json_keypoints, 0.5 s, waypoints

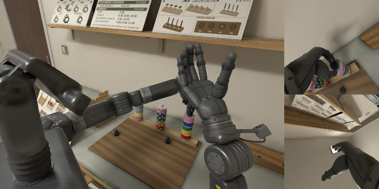R 368 -97 619, -7 7 99, 33 94 -5, 96, tips 15 -12 123, 21 106 124, 4 106 125, -13 107 122, -28 104 102. L 722 184 211, 2 -4 -100, -93 -37 -1, 32, tips 14 -22 124, 24 -69 126, 6 -69 125, -10 -43 56, -22 -41 51. Base. Camera 39 -307 692, 53 73 -43, 82 -58 2
{"right": {"points": [376.5, -105.6, 500.0, 348.7, -151.5, 622.0, 387.1, -42.2, 616.8], "thumb": [15.0, -12.1, 123.1], "index": [21.1, 105.7, 124.2], "middle": [4.0, 106.4, 125.3], "ring": [-12.5, 106.7, 121.6], "little": [-28.2, 104.4, 102.2]}, "left": {"points": [719.4, 188.2, 331.0, 697.7, 174.0, 210.9, 746.0, 193.5, 211.2], "thumb": [14.4, -21.6, 124.5], "index": [24.3, -68.6, 125.6], "middle": [6.4, -68.6, 125.4], "ring": [-10.0, -43.2, 56.0], "little": [-21.9, -41.4, 50.8]}, "base": [0.0, 0.0, 0.000]}

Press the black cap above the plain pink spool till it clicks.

{"right": {"points": [376.3, -106.1, 500.1, 348.5, -151.9, 622.2, 386.9, -42.5, 616.8], "thumb": [14.9, -12.0, 123.1], "index": [21.1, 105.6, 124.2], "ring": [-12.6, 106.7, 121.6], "little": [-28.2, 104.3, 102.2]}, "left": {"points": [693.9, 183.7, 365.3, 666.2, 167.1, 245.2, 726.7, 191.5, 245.6], "thumb": [15.4, -16.6, 124.5], "index": [23.3, -76.7, 125.7], "middle": [6.4, -76.5, 125.5], "ring": [-9.9, -41.9, 63.3], "little": [-21.1, -39.5, 58.3]}}
